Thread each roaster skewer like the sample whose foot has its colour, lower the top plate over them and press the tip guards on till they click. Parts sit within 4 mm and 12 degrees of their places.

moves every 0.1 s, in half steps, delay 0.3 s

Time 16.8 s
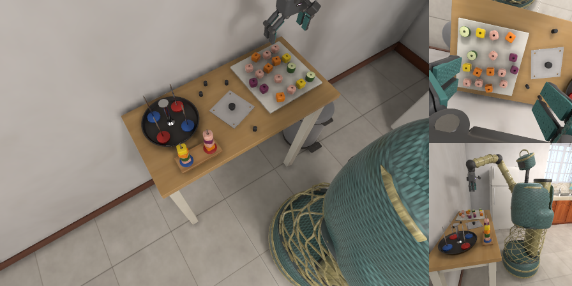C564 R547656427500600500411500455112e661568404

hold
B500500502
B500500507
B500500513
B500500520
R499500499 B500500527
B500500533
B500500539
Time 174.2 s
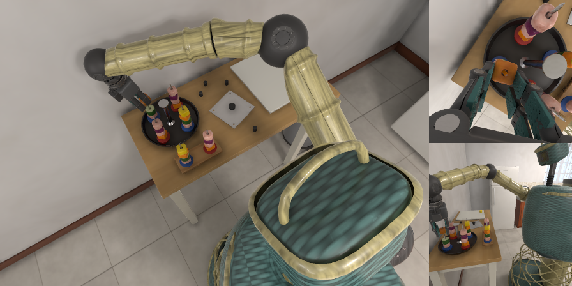C564 R420692388514598516577500436030e531615373

hold
R500498500
hold
hold
hold
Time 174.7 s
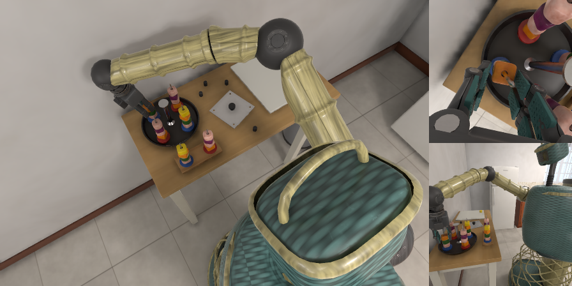C564 R420701388515598517576499436040e530618374

R501480499
R500458500
R500430500e511474488
R503414500e515468487
R526414505e532462492
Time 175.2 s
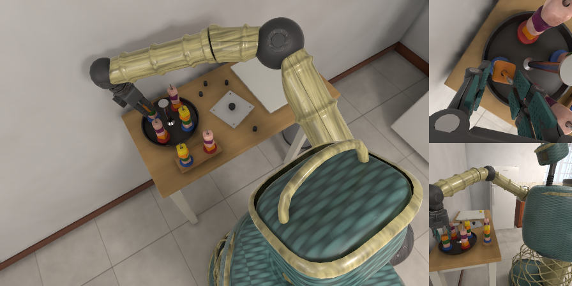C564 R420697388515598517577500436040e530617374

R551432510500502500500e554462502
R578460520499504501500e577466515
R597486523500506500500e592474525
R604500525500508500500e598480525
R605504523499506499500e598484522
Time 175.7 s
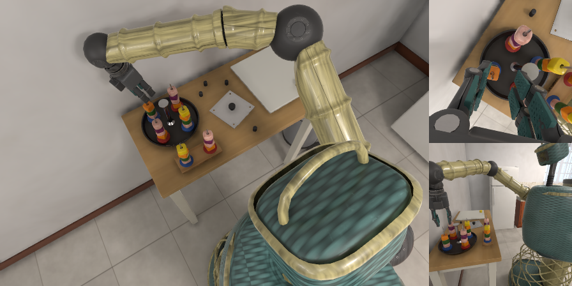C564 R428678390514598517576500435040e537608372

R607506525499506499500e598488519
R605510526499508499500e598492516
R604512525499508499500e595496514
R604512525499506499500e595496511
R604514525500506497500e595498508
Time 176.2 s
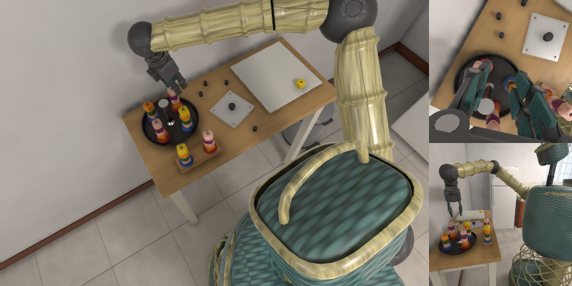C564 R457678397515598516572501430040e564602378

R604514525501506499500e596502504
R604516525500506500500e596506501
R604516525499508499500e593508498
R602516523499508499500e592512497
R602518523499506499500e592514494
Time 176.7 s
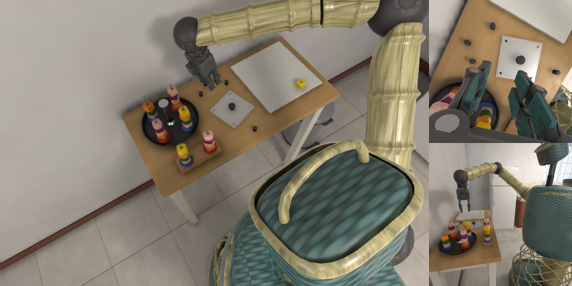C564 R486682404516598515568501426040e591601380

R602520523499506499500e590516490
R601520525500506500500e590518487
R601520525501506499500e589520485
R601522525500506497500e586522483
R601526522499508499500e583526480
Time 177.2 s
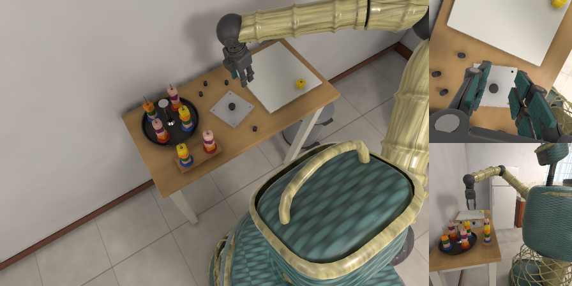C564 R514687410516598513563500422040e618605378

R599526523500508500500e584528478
R599528523501506499500e582528476
R599532523500506497500e576532476
R592534522499506499500e573536476
R585536521500506500500e565534476
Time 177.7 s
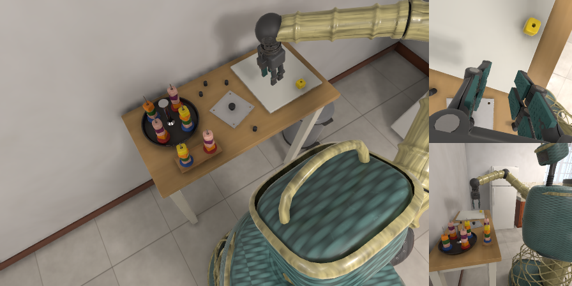C564 R542693417517598513558501418040e642612373

R570536517501504499500e551530482
R551534510501504499500e537526488
R530530506
R516524504
R504512501
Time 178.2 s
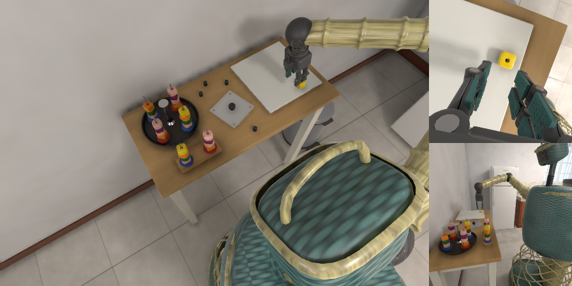C564 R566703422518598512554500416040e661621366

hold
hold
hold
hold
hold
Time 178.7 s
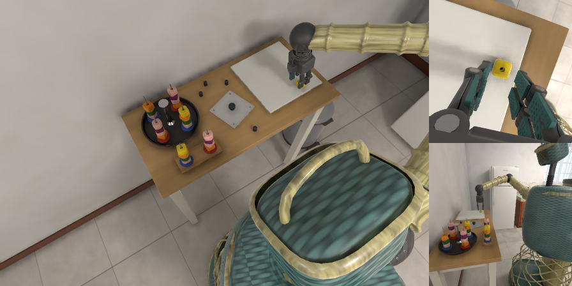C564 R569708423518598512553500415040e664624366

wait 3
R499510499500504500500
R500524500500506500500
R499534501
R500534500
R499528499e500516508
R499520499
hold
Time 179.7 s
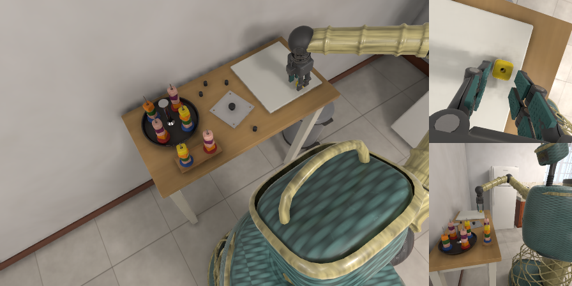C564 R569712423519598511551500414040e663625367

hold
R499498499500500500488
hold
R500500500
hold
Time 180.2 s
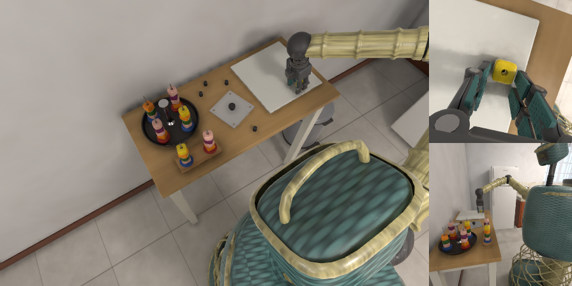C564 R569717423519598511551500414040e663627368

hold
hold
R500482500
R496460499
R480438495e489474495
R459426491e475466501
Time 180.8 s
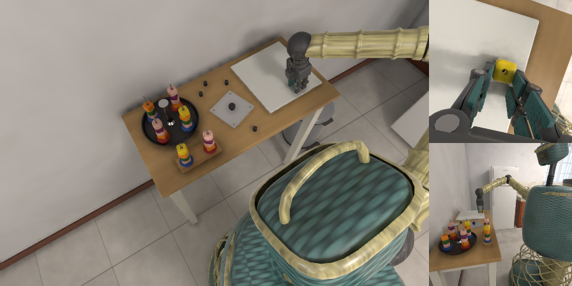C564 R569716423519598511551500414029e663627368

R433434486e452460512
R413448481e431458523
R402460478e421460527
R398466477e416464527
R399470475e414468526
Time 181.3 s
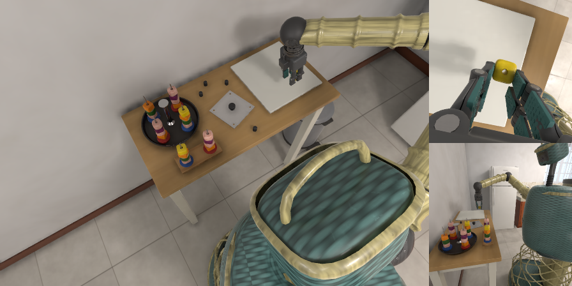C564 R558700421518598511551500414029e658619368

R399472475e414470523
R398474477e411472520
R398476477e410476519
R398476477e410478516
R398478477e407480513
